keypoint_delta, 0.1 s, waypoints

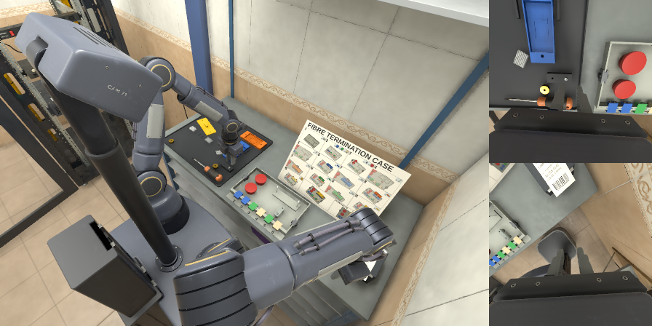R 244 651 203, 0 100 0, 28 0 -96, 26. L -44 818 720, 0 100 -1, 70 0 -71, 21. Base. Camera 902, 2 76 65, 100 -2 0

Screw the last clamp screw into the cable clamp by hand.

R501500500499501500500501500 L493527510500500501498499498 B500500500
